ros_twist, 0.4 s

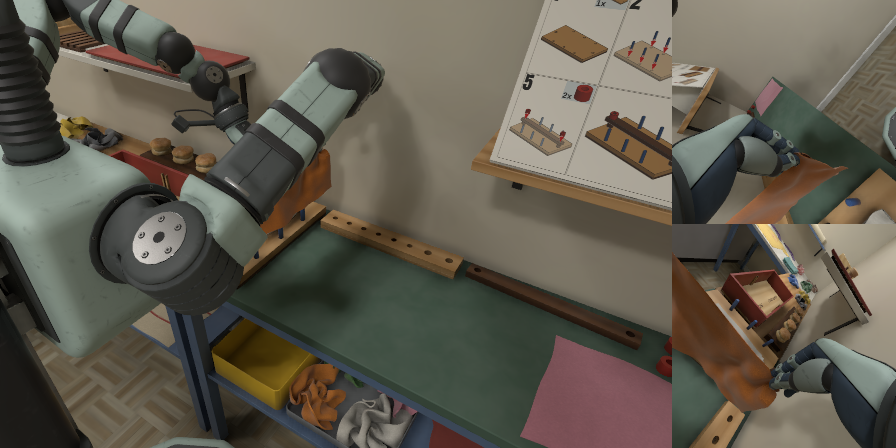R 595 -14 247, 1 0 -100, 0 100 0, 0, tips 12 35 105, 18 45 106, 2 41 105, -11 38 102. L 389 -14 248, 0 0 -100, 0 100 0, 0, tips 13 -33 105, 19 -41 105, 4 -40 106, -11 -39 102. Base. Camera -155 -554 694, 68 44 -58, 55 -83 2

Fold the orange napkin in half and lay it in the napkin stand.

right_twist: {linear: {x: -0.002, y: 0.000, z: 0.001}, angular: {x: 0.00, y: 0.00, z: 0.00}}
right_gripper: {position: 0.001}
right_thumb: {thumb_x: 0.000, thumb_y: 0.000, thumb_z: 0.000}
right_index: {index_x: 0.000, index_y: 0.000, index_z: 0.000}
right_middle: {middle_x: 0.000, middle_y: 0.000, middle_z: 0.000}
right_ring: {ring_x: 0.000, ring_y: 0.000, ring_z: 0.000}
left_twist: {linear: {x: 0.007, y: 0.002, z: 0.000}, angular: {x: 0.00, y: 0.00, z: 0.00}}
left_gripper: {position: 0.000}
left_thumb: {thumb_x: 0.000, thumb_y: 0.000, thumb_z: 0.000}
left_index: {index_x: 0.000, index_y: 0.000, index_z: 0.000}
left_middle: {middle_x: 0.000, middle_y: 0.000, middle_z: 0.000}
left_ring: {ring_x: 0.000, ring_y: 0.000, ring_z: 0.000}
cmd_vel: {linear: {x: 0.000, y: 0.000}, angular: {z: 0.000}}
